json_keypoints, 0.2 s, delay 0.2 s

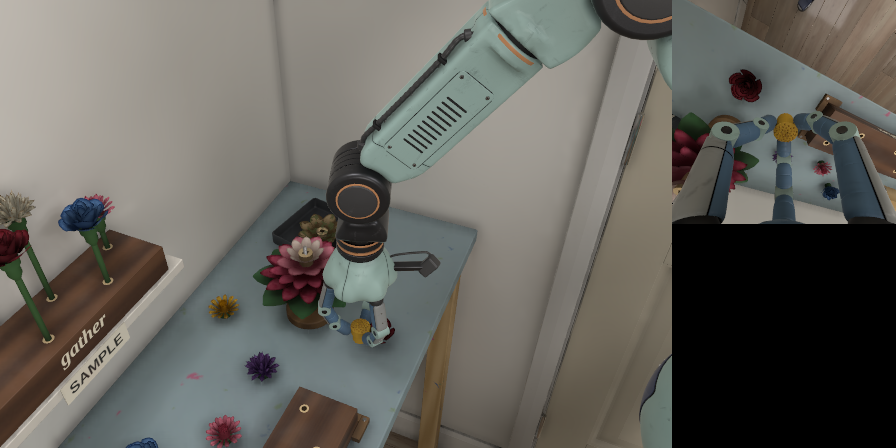R 379 306 112, 1 1 -100, -34 94 0, 22, tips 0 -18 146, 18 10 146, -16 9 146. Base. Camera -55 692 790, 60 -48 -65, -65 -76 -3
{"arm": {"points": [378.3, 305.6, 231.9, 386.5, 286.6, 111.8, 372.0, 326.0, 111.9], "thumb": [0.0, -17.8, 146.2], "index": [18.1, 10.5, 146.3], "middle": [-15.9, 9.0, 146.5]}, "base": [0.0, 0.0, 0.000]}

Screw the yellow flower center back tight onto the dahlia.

{"arm": {"points": [457.4, 295.3, 298.1, 470.0, 290.8, 178.1, 445.1, 300.2, 178.1], "thumb": [0.0, -0.8, 137.2], "index": [-2.9, -1.6, 133.3], "middle": [5.1, -3.0, 133.5]}}
